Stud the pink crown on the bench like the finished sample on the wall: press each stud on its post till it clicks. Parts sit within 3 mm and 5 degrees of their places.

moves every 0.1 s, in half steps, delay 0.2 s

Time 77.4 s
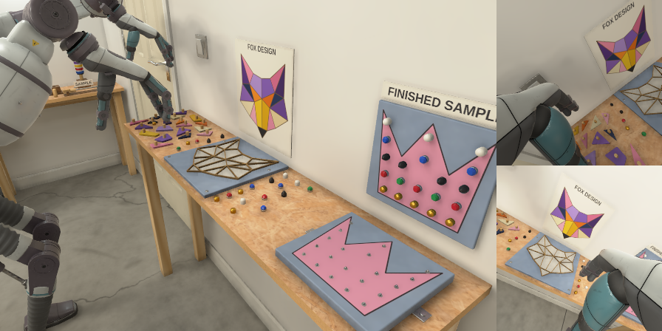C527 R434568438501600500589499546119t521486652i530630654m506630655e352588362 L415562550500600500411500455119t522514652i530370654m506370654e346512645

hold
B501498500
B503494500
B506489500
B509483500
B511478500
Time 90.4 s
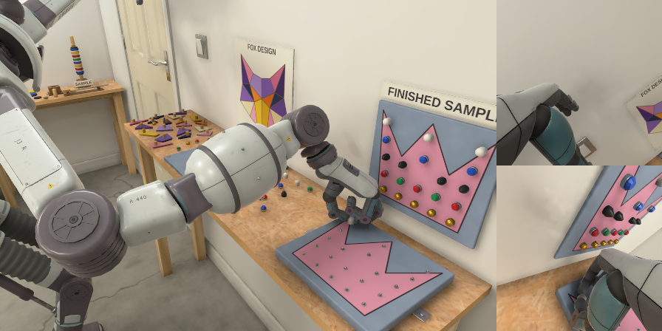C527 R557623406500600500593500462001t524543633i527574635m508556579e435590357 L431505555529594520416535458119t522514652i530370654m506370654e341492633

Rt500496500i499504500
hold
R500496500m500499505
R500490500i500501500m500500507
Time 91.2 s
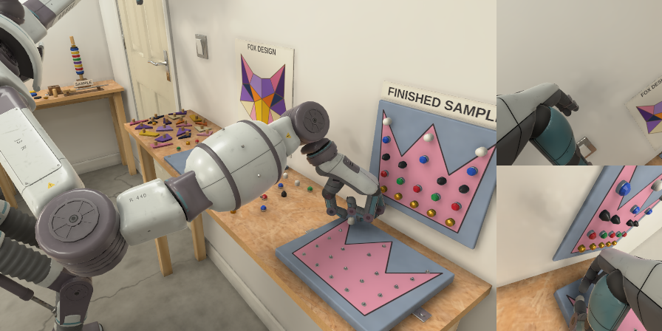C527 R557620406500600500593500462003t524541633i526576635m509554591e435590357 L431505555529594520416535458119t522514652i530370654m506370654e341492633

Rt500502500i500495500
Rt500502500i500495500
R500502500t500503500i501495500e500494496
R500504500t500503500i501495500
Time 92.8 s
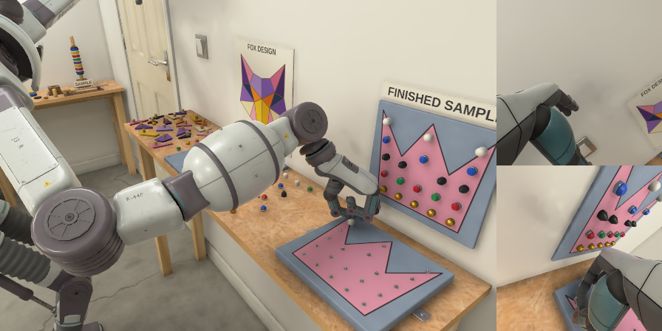C527 R557621405502600500593499462000t524549631i528564633m509554585e434589356 L430505555529594520416535458119t522514652i530370654m506370654e341492633

R498516500
R498500502m500500498
R491482512500500502500t501503499i500498499m500500501
R477468531502500500500t501495500i499507501m500498505
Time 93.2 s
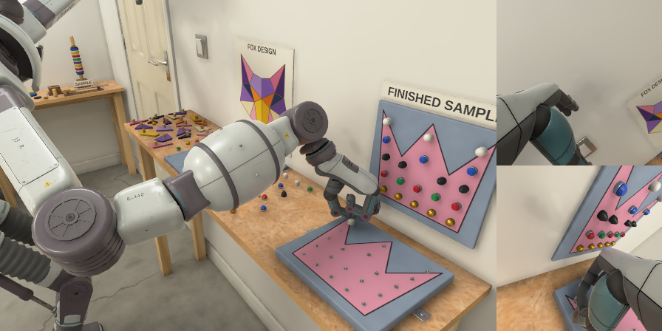C527 R557621405500600500593500462000t524549632i528564634m509555581e435589356 L431505555529594520416535458119t522514652i530370654m506370654e341492633

R464470554502502498500t500490501i498513501m500500509 L496498502500500498500
R455484572504504498500i498512501m500500506
R454496582504504498500t500494501m500500503e505520518
R454502586504504500500m500500503e507522524
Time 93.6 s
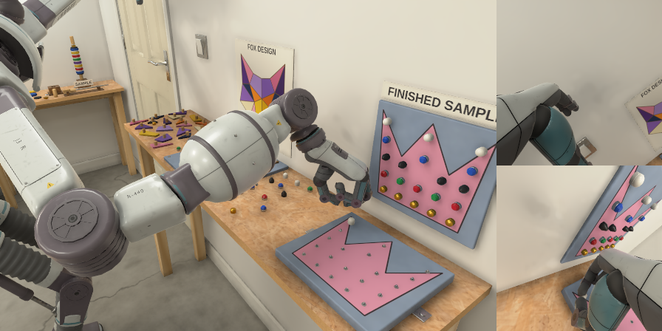C527 R550616416502600502592499461003t524541633i527575635m509554589e435591357 L431504555530593520416536458119t522514652i530370654m506370654e341492633

R456502588506504500500m500501504
R460500588506504500500
R462504586504504500500
R464504584504504498500
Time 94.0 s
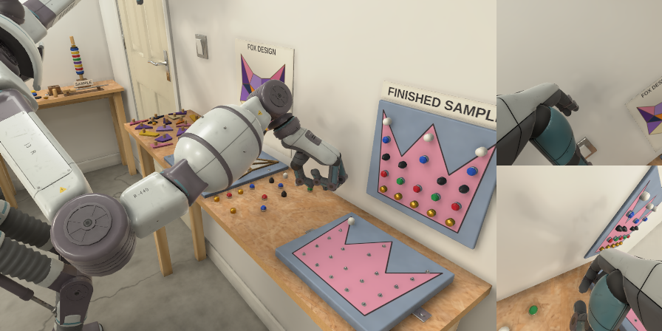C527 R540616435503600506591500458007t524539633i526578635m509554592e437597364 L431505555530593520416536458119t522514652i530370654m506370654e341492633

R469510573504504500500
R477512561504504500500e512520536
R484510547
R489508534 L500500498
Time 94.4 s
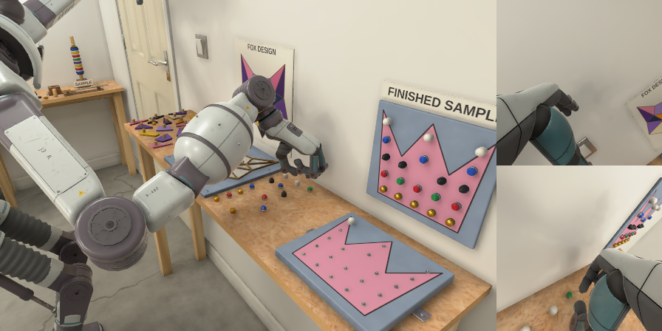C527 R533618452505600509589500455007t524539633i526578635m509555593e439603373 L431505555530593520416536458119t522514652i530370654m506370654e341492633

R495506518
R498502506502500500500
hold
hold
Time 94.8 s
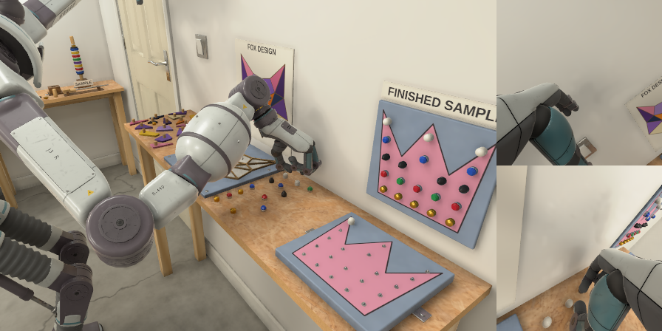C527 R532619456505599509589500455007t524539633i526578635m509555593e440605376 L431505555530593520416536458119t522514652i530370654m506370654e341492633

R504518508
R511536516
R509542514
R502534504
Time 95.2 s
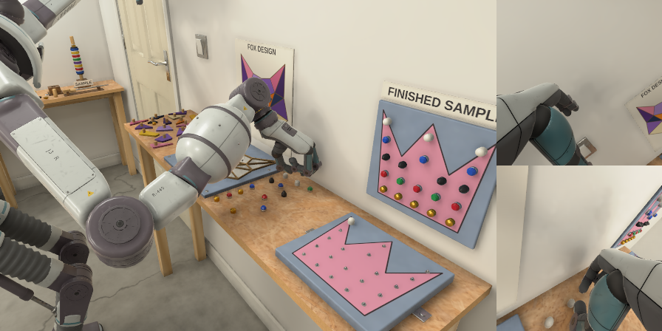C527 R533622458505599510589500455007t524539633i526578635m509555593e440607378 L431505555530593520416536458119t522514652i530370654m506370654e341492633

R498526500
R498516500t500502500i500498500
R500508500t500505500i501495500
R500506500t500505500
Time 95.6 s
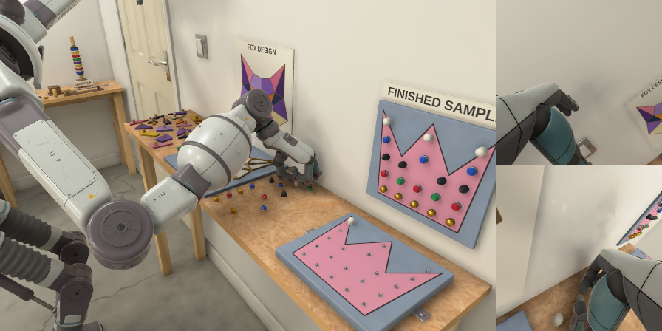C527 R533628459505599510589500455005t524540633i526577635m509555593e438609379 L431505555530593520416536458119t522514652i530370654m506370654e341492633

Rt500504500i501495500
Rt500498500i500499500
Rt500502498i500496498m500500499
Rt501507496i501493496m500499496
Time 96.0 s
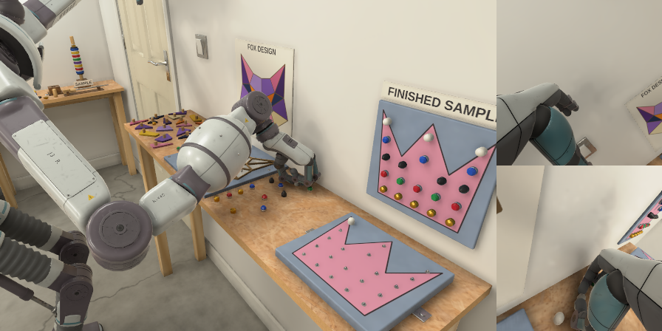C527 R533629459505599510589500455001t524543634i527573636m509555593e438609378 L431505555530593520416536458119t522514652i530370654m506370654e341492633

R502498500t502510495i502491495
R502486500m500500496
R502470498t501507497i501493497m500500496
R503456484t500504499i500495498m500500496
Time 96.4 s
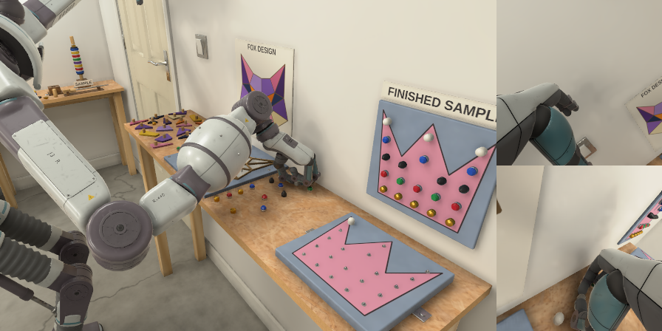C527 R534628459505599510589500455000t524543633i527572635m509554589e438609379 L431505555530593520416536458119t522514652i530370654m506370654e341492633

R509452466500498500500m500500496e507470476
R519464439500496500500m500500496e498464454
R528478415500494500500m500500496e485462441
R532492403500494502500e477464435
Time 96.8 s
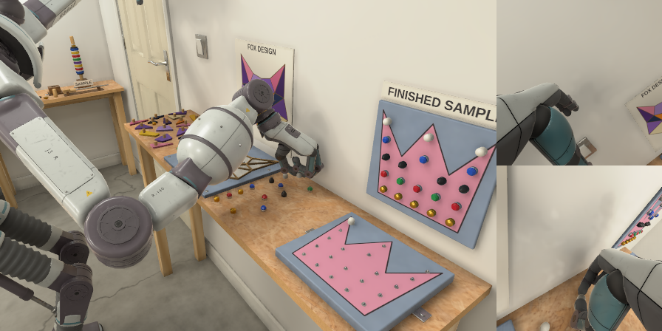C527 R536618451505599509590499456000t524543633i527572635m509554583e439603373 L431505555530593520416536458119t522514652i530370654m506370654e341492633

R538496398500494500500m500501497
R540500400500494500500t501506497i501495497
R542498400500494500500t501507497i501493497m500501498
R546500402500494498500t501508497i501492496m500501499
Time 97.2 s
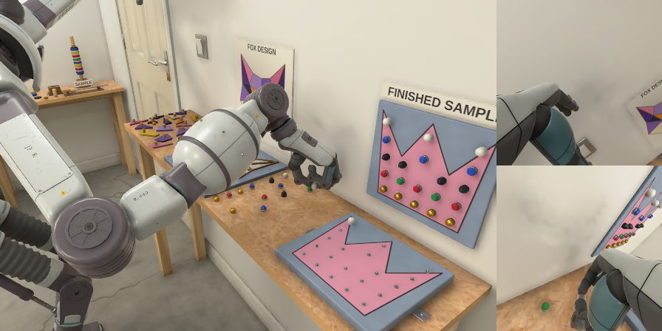C527 R545617427504599509592500461000t524543633i527572635m509555579e434596360 L431505555530593520416536458119t522514652i530370654m506370654e341492633

R548502404500494498500t502509496i502491495e484466461
R550500406500494500500t502510496i502490495
R552498406500494500500t502511495
R552500412500494498500i502489494
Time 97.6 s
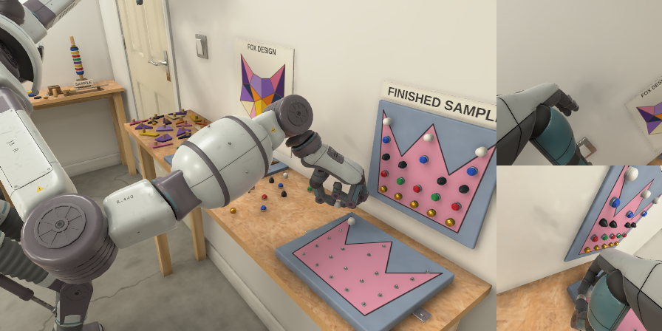C527 R555617406503599510594501466001t524543633i527572636m509556578e431588352 L431505555530593520416536458119t522514652i530370654m506370654e341492633

R552500418500494498500
R545506432500494498500
R538512448
R527518467500498498500
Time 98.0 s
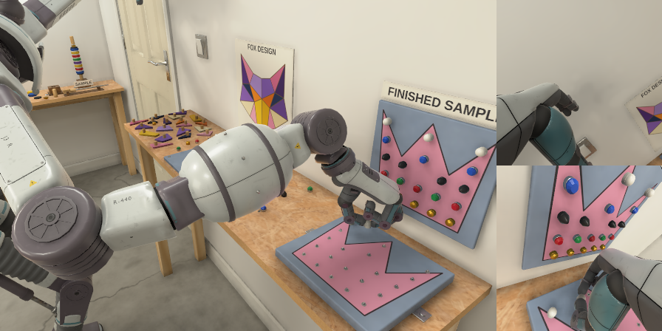C527 R565618391503599510595501470001t524543633i527572636m509556578e432585351 L431505555530593520416536458119t522514652i530370654m506370654e341492633

R515520483
R506514494t501510496i502490495
R500504500498500500500t501506498i501493497
Rt501505498i501494497
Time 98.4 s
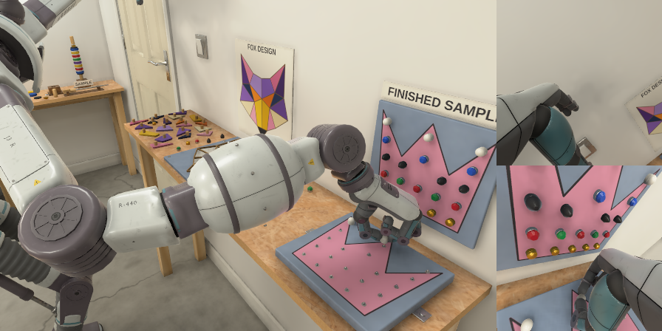C527 R569621386503599510596500471001t524543633i527572636m509556578e433586352 L431505555530593520416536458119t522514652i530370654m506370654e341492633

R500500500
hold
R502502500
R502504500
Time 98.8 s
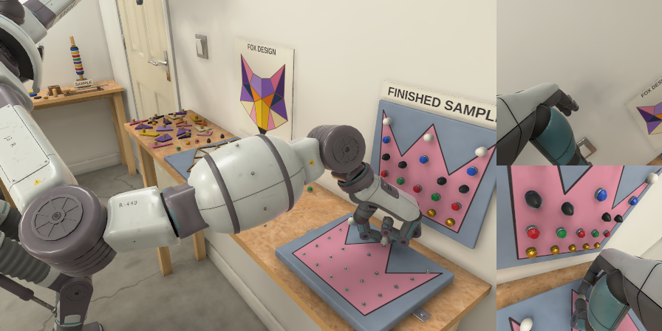C527 R569621386503599510596500471001t524543633i527572636m509556578e433586352 L431505555530593520416536458119t522514652i530370654m506370654e341492633

R500506500
R500506500
R500508500
R500510500
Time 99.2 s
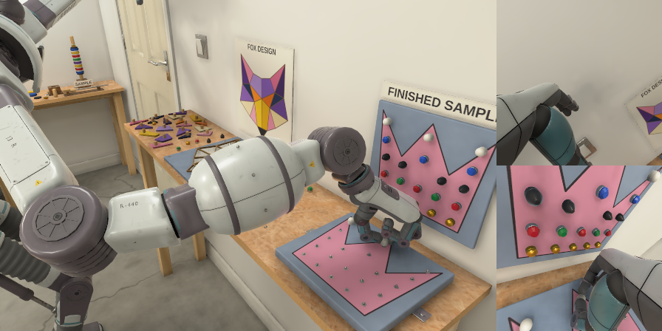C527 R569622386503599510596500471001t524543633i527572636m509556578e433586353 L431505555530593520416536458119t522514652i530370654m506370654e341492633

R500508500
hold
Rt501506498
Rt501508497i501492496
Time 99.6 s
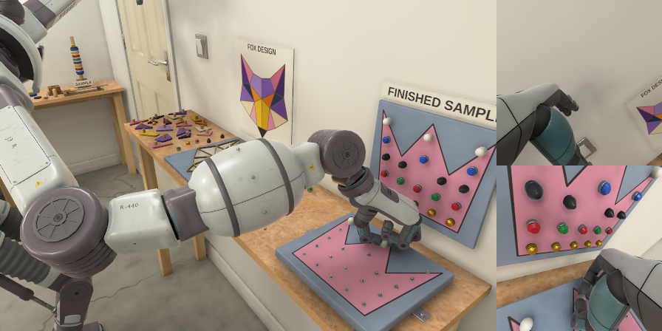C527 R569623386503599510596500471001t524543633i527572636m509556578e433587353 L431505555530593520416536458119t522514652i530370654m506370654e341492633

Rt501506498i501494497
R500502500t500502499i500498499
R500500500t500499500i500501500
hold
R500500500t500499500i500501500
Rt500498500i500501500
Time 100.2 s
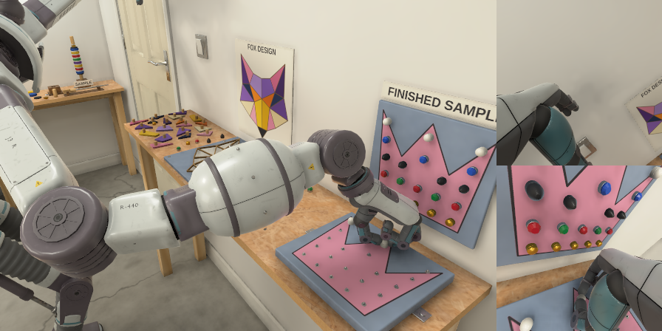C527 R569623386503599510596500471002t524542633i527573636m509556578e433586353 L431505555530593520416536458119t522514652i530370654m506370654e341492633

Rt500496500i499504500
Rt500495500i499505500
R500496500t500498500m500499505
R500490500m500499507
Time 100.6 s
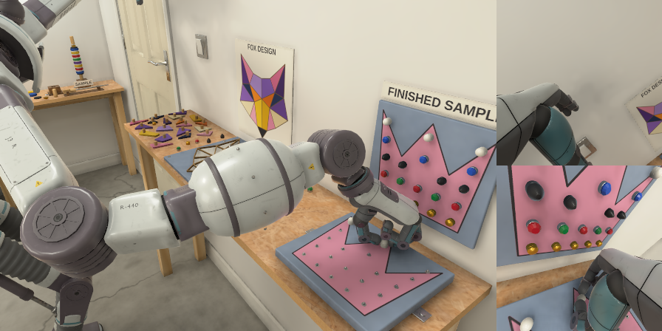C527 R569623386503599510596500471008t524538633i526577636m509556578e433586353 L431505555530593520416536458119t522514652i530370654m506370654e341492633

R500484500t500503500i500497500m500499513
R500480500t501506500i501495500
R500480498498500500500t500505500i501495500
R498486498494500502500t500504500i501495500
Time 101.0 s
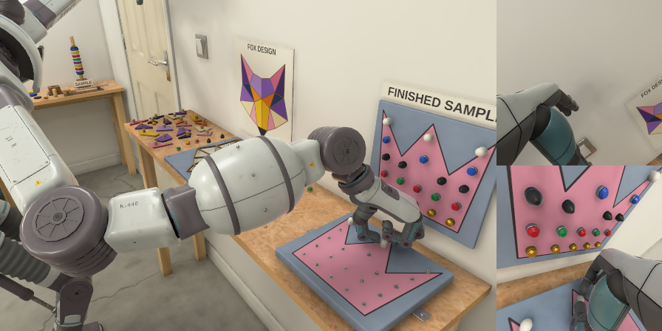C527 R569621386503599510596500471006t524539633i526577636m509554589e434585352 L431505555530593520416536458119t522514652i530370654m506370654e341492633

R498494500492500502500i501495500
R500498500492500502500t500502500i500495500
R502502502492500502500t500503500i500495500
R502504502492500502500t500504500i500496500
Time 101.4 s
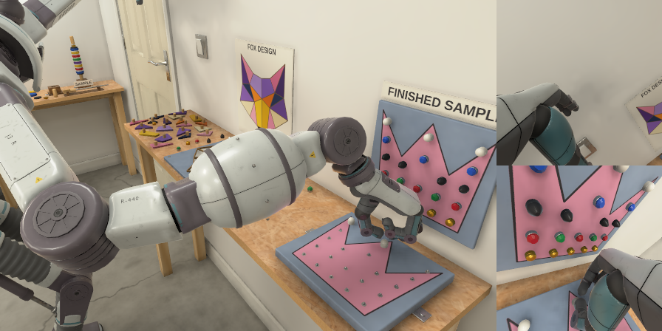C527 R569618385502600505596500471000t524544633i528570636m509555592e435584353 L431505555530593520416536458119t522514652i530370654m506370654e341492633

R500506502494500502500t500504500
R500508500t500504500
R500514500498500500500t500500499i500499499
R500520500t501502498i501496498m500500499
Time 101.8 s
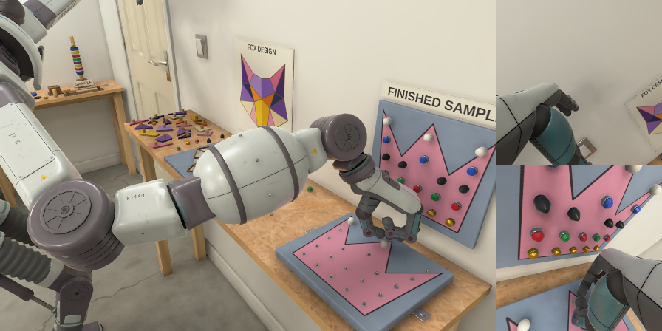C527 R569619385500600501596500471000t524548634i528566636m509555592e436584354 L431505555530593520416536458119t522514652i530370654m506370654e341492633

R498524500t500501499i500497499m500500497
R498530500t501505498i501495498m500499496e496502498
R498536500t501507497i501493497m500500496
Rt501508497m500500496
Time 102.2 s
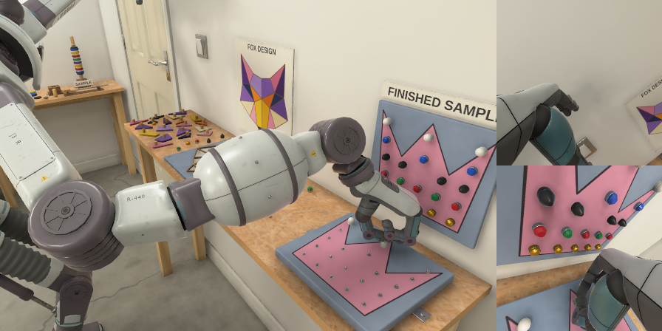C527 R569621385501600500596499471000t524549632i528565634m509555590e436585354 L430504555530593520416536458119t522514652i530370654m506370654e341492633

Rt501507498i501493498m500500496
R500532500m500500496
Rm500500496
R500530500m500500496
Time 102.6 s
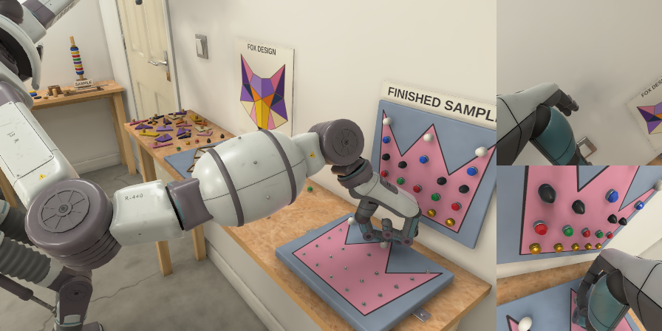C527 R569621385502600500596499470000t524549631i528564633m509554585e436584354 L430505555530593520416536458119t522514652i530370654m506370654e341492633

R500514500m500500496
R498494502t501507499
R491470514500502500500t500500503i499502505m500500502
R479450533502506498500t497484512i496519512m500500507
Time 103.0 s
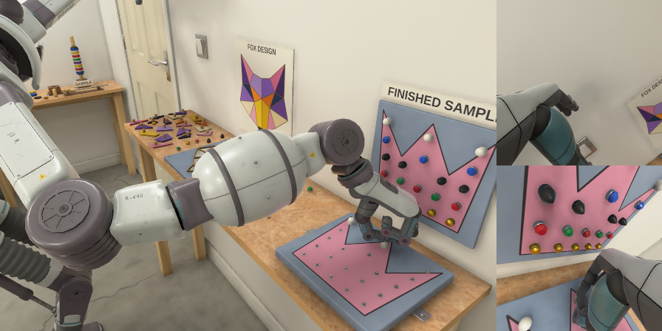C527 R569621385501600500596499471000t524549632i528564634m509555580e436584354 L431505555530593520416536458119t522514652i530370654m506370654e341492633

R465456560506510494500t496469516i494531513m500500511
R452478582508514492500t497470512i495532510m500499509
R448496592508516494500t498481505i497520505m499500506
R448502592508516494500e495528512
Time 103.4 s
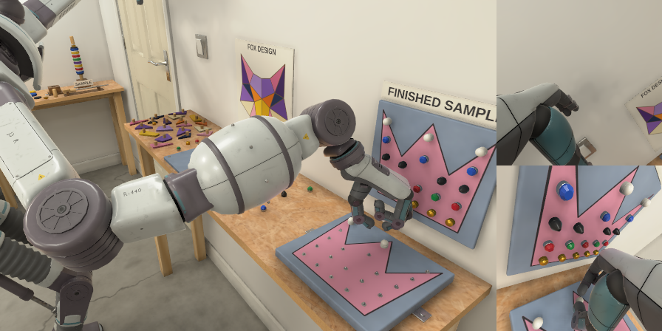C527 R563613395504600503594497465023t521528647i523588648m509554589e434585353 L431504555530593520416536458119t522514652i530370654m506370654e341492633

R448502592506516494500m500501501e497530516
R446502594508516494500e501536526
R446500596508516492500t499499501e503542534
R446500594508516492500e506544540
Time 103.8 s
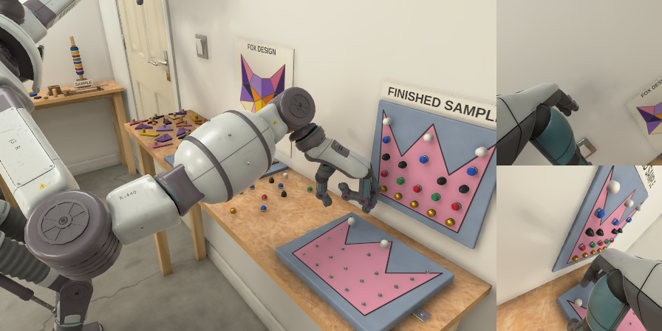C527 R552613415511599507588494454042t520516649i521602651m508554593e433592356 L431505555530593520416535458119t522514652i530370654m506370654e341492633

R446502594508514494500t501499500e510544546
R448502594508514494500t501499500e512544554
R448504594508516494500e513546560
R448504592506516494500e513544564
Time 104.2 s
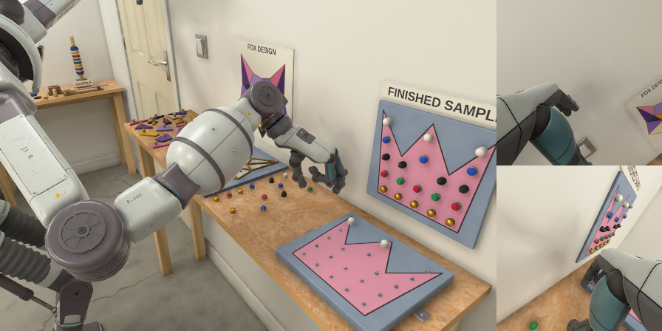C527 R540613436518598511582491443043t520515650i521602651m509554593e434602365 L431505555530593520416535458119t522514652i530370654m506370654e341492633

R454508582506512494500e511540560
R463510570506510496500e506536552
R470514551504508496500e504528542
R480510537502506498500e501518530
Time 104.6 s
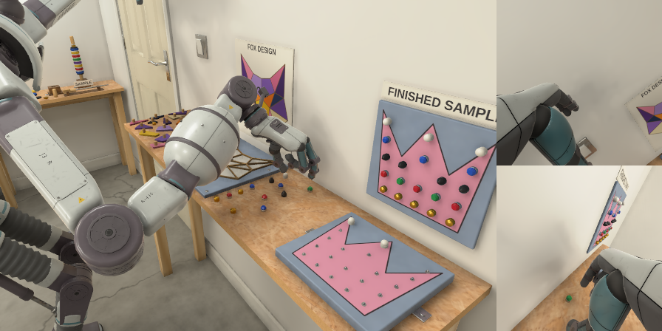C527 R530614455525596514575490434043t520514650i521602651m509554593e436611378 L431505555530593520416535458119t522514652i530370654m506370654e341492633

R489506520
R498500506500502500500
hold
hold
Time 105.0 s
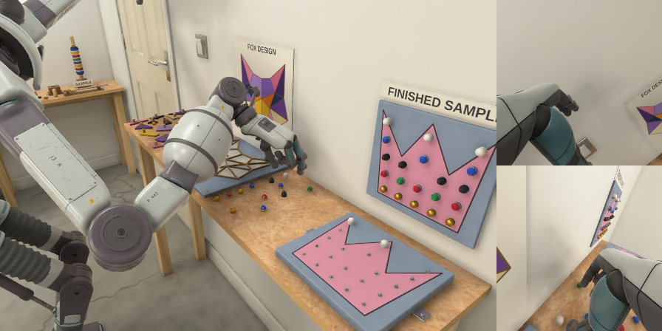C527 R526615461527595514572490431043t520514650i521602651m509554593e436613382 L431505555530593520416536458119t522514652i530370654m506370654e341492633

R513508513
R523516527
R521520527
R515520517
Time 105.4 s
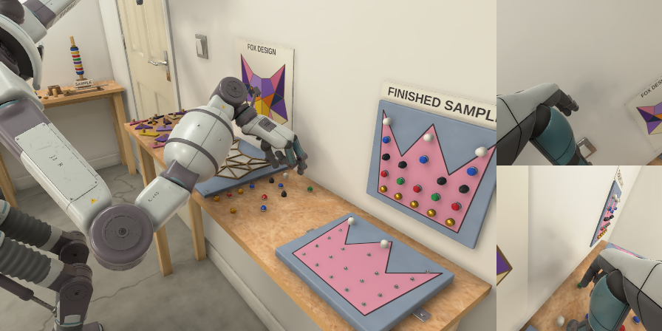C527 R529617464527595514572490431043t520514650i521602651m509554593e438614385 L431504555530593520416536458119t522514652i530370654m506370654e341492633

R508518508
R502518502
R498514500
R498510500
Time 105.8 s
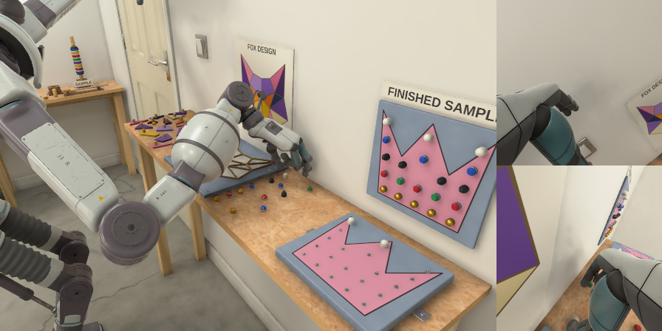C527 R531621466527595514572490431043t520514650i521602651m509554593e437615388 L431505555530593520416536458119t522514652i530370654m506370654e341492633

R502506500
R502504498
R504502494
R506500490
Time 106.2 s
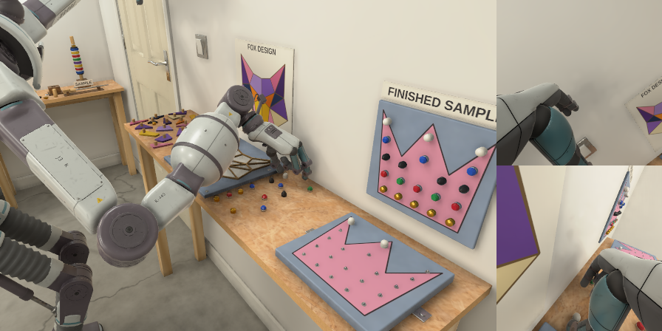C527 R531623466527595514572490431043t520514650i521602651m509554593e437616388 L431505555530593520416536458119t522514652i530370654m506370654e341492633

R507500488
R507500486e501492486
R509500486
R509500486
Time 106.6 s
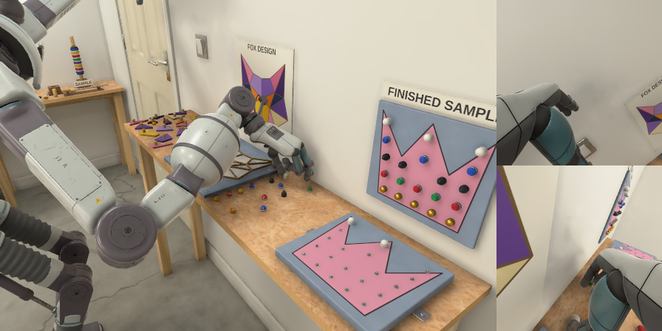C527 R532623464527595514572490431043t520514650i521602651m509554593e437615386 L431505555530593520416536458119t522514652i530370654m506370654e341492633

R509500488
R507498488
R504488494
R498480500t502501497i501498497
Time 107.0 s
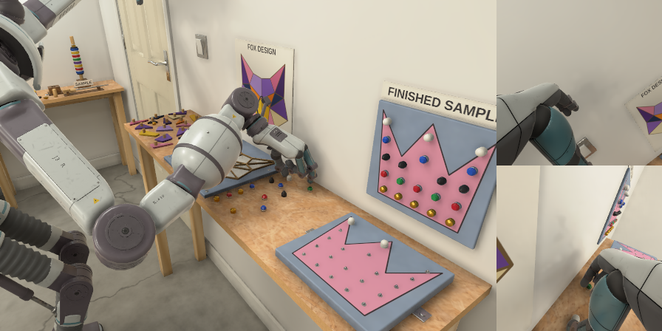C527 R534623461527595514572490431043t520514650i521602651m509554593e437614384 L431505555530593520416536458119t522514652i530370654m506370654e341492633

R496482504500498502500t503505490i501495491
R498488502t504509485i503493487
R498492500498498502500t502510487i502492488
R498492500498496504500t501510493i502491493
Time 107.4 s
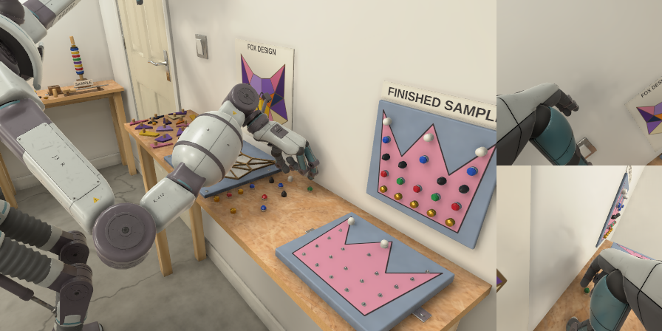C527 R534619461527595515572490432037t522518643i523597644m509554593e438613384 L431505555530593520416536458119t522514652i530370654m506370654e341492633

R496494502498494506500t500510498i501490498
R494498502496494506500i501490500
R492500502496492508500i500495500
R492502502496490510500t501503500i501495500
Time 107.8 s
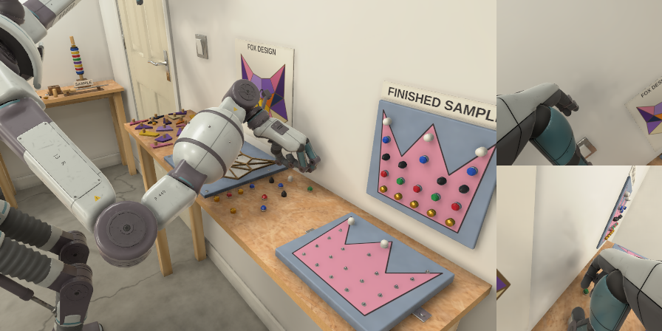C527 R533618461523596514575492434019t524531634i525585635m509554593e439612384 L431505555530593520416536458119t522514652i530370654m506370654e341492633

R492502500496490510500t500505500i500496500
R490502500496490510500t500497499i500497499
R490500500494490510500t500501498i501495498m500500497
R492500502494492510500t500500499i500499500m500500501e510486496
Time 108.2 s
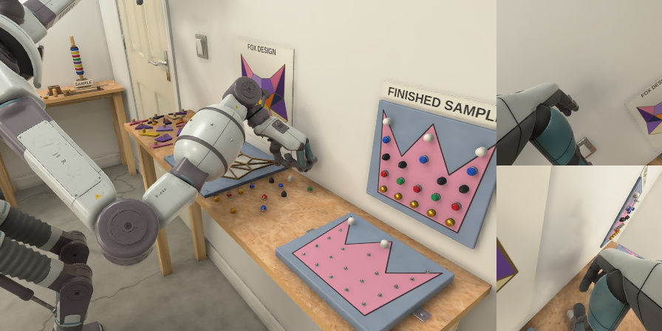C527 R531618462515598512580495440010t524536634i526579635m509554593e440611383 L431505555530593520416536458119t522514652i530370654m506370654e341492633

R492502502496492510500t500503501m500500501
R492500502496492508500t500499501
R494500502498494506500t500503499i500497499m500500499
R498500500t500501500i500501500m499500500
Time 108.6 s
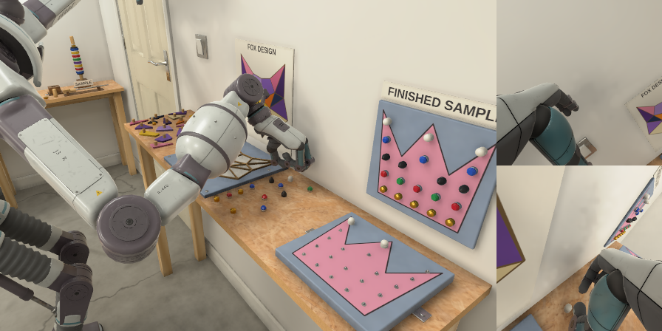C527 R529619462507599509584499445009t524536633i526577635m509554593e441608383 L431505555530593520416536458119t522514652i530370654m506370654e341492633

Rt500501500i500500499
R500500500t500501501i500502501m500500501
R500502502
R505516514
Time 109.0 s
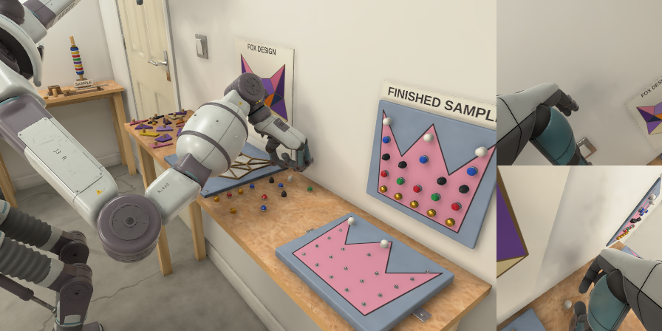C527 R528619462505599509585500447008t524537633i527577635m508554593e441608383 L431505555530593520416536458119t522514652i530370654m506370654e341492633

R509532524
R507538518
R502534506
R498524500
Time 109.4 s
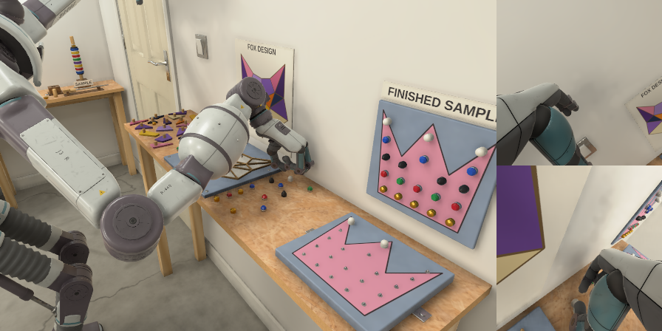C527 R530625465505599509585500447008t524538634i527578636m509554593e441610386 L431505555530593520416536458119t522514652i530370654m506370654e341492633

R498516498t500502500i500498500
R500508498t500506500i500495500
R502506500i500495500
Ri501495500
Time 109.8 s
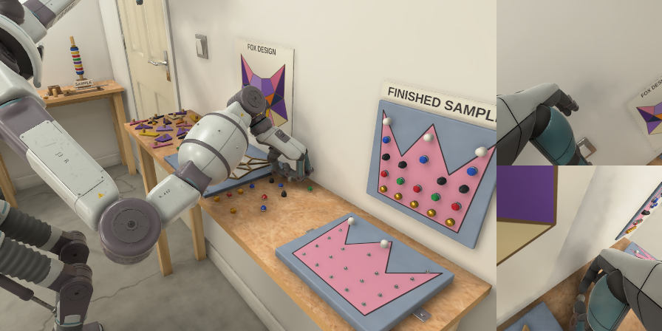C527 R529628465505599509585500447004t524540634i527576636m509554593e440612385 L431505555530593520416536458119t522514652i530370654m506370654e341492633

Rt500498500
Rt501502498i501496498m500500499
Rt501507496i501493496m500499496
R500498500t501511494i501491494
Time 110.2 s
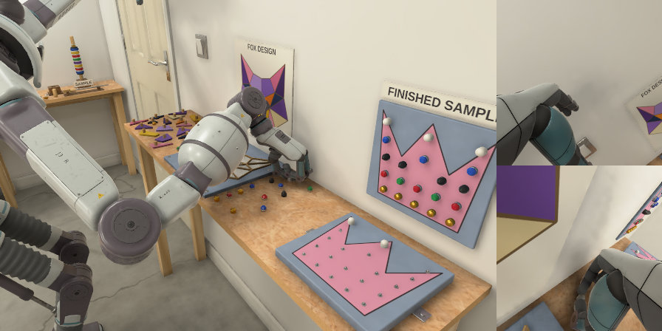C527 R529629465505599509585500447001t524542634i527572636m509554593e440612385 L431505555530593520416536458119t522514652i530370654m506370654e341492633

R500486500t501510495m500500496
R502472498t501508497i501492497m500500496
R505458488t501505498i501495498m500500496
R509452472500498500500m500500496e511472478
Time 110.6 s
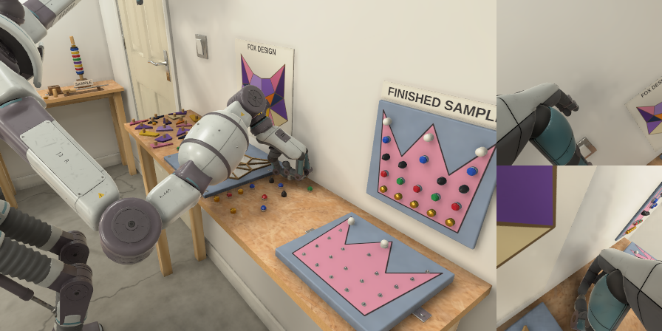C527 R530626465505599509585500447000t524543633i527572636m509554588e440611386 L431505555530593520416536458119t522514652i530370654m506370654e341492633

R520462445500494500500m500500496
R533474423500492500500m500500496
R538488408500492500500m500500496
R540498404500490500500m500501497
